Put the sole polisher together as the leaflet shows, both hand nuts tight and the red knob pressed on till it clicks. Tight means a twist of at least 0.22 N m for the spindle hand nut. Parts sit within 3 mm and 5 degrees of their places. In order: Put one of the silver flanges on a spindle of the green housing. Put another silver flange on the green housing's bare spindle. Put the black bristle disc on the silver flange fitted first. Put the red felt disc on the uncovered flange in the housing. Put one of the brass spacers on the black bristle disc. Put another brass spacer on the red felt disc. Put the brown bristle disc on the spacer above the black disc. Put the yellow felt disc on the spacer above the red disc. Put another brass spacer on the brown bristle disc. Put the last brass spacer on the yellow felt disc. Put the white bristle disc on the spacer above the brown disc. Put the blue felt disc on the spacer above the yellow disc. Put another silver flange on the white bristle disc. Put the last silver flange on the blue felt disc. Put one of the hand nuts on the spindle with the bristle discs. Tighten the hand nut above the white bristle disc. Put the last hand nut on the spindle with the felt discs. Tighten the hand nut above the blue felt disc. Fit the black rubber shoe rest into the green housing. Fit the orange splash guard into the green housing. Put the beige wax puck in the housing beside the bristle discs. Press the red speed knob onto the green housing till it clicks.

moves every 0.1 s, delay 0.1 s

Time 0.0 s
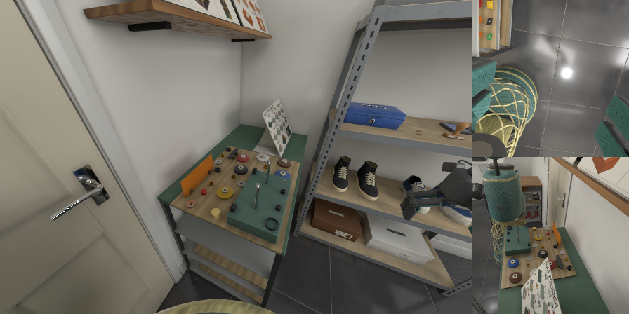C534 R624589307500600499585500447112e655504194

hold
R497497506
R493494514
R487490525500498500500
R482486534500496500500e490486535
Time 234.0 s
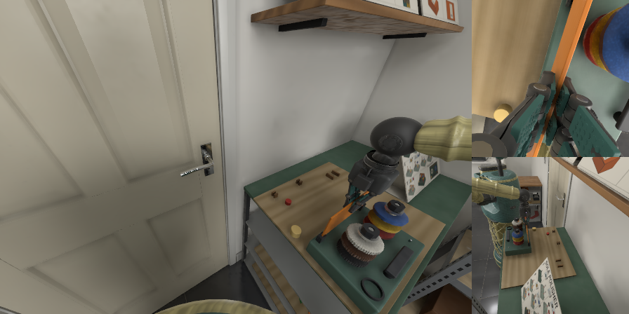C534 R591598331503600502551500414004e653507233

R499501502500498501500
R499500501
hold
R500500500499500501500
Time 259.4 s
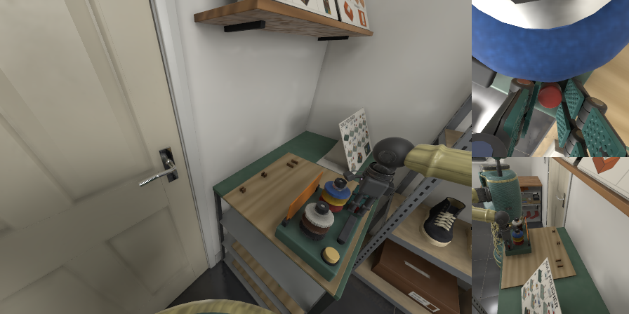C534 R610617344499600500556501583037e668539240

R499493500
R499480499
R496465496e497485492
R493454493e496482490
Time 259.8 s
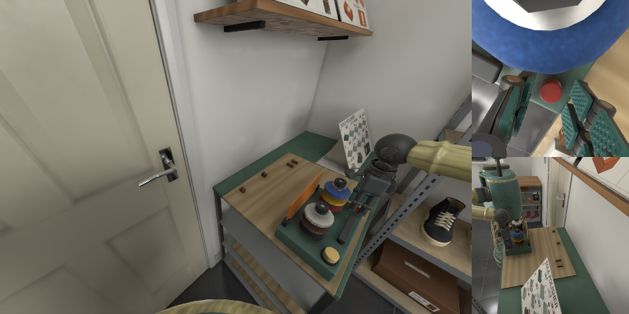C534 R610613344499600500556500583041e667537239

R491448491500500499540e494479490
R489447489e493477490
R488447488e493477489
R487448487e492478489
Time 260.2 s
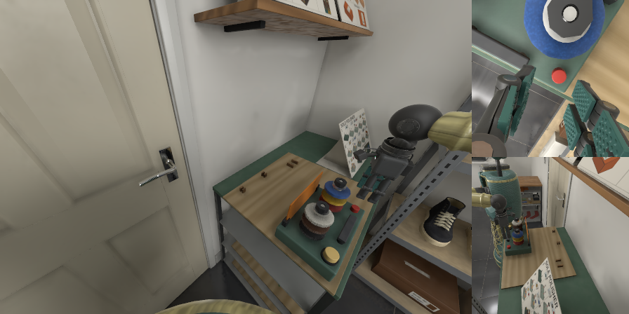C534 R607591340500600501556499583054e665528235

R487456486e493482490
R487468487
R491482491
hold
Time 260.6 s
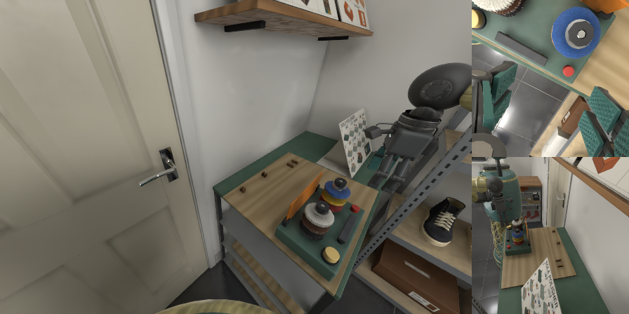C534 R601572334500600501556499583080e662520230

R499500500
hold
hold
hold
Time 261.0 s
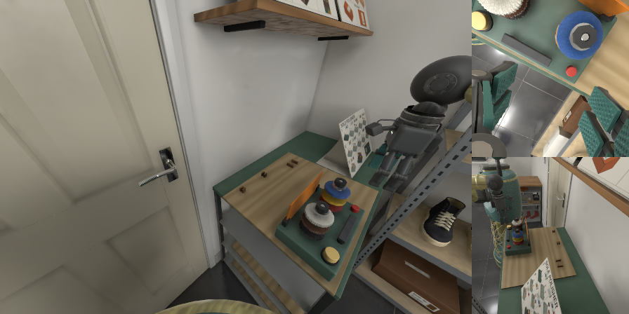C534 R600571333500600500556500583081e662519230

R500500500
hold
hold
hold
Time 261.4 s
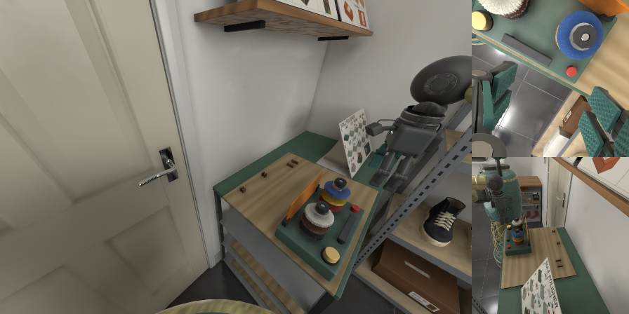C534 R600571333500600500556500583080e662519230

hold
hold
hold
hold
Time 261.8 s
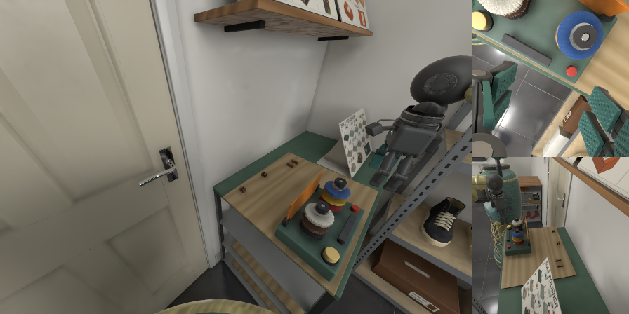C534 R600571333500600500556500583081e662519230

done
